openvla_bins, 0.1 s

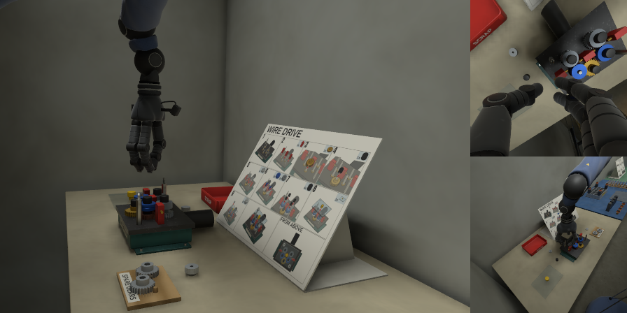R -227 18 1024, -3 99 12, -30 10 -95, 19, tips 0 -21 177, 15 20 178, -15 20 178. Camera 323, 3 -99 -14

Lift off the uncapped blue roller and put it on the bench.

127 133 111 129 126 126 34 128 128 128 128 128 128 128 128 128
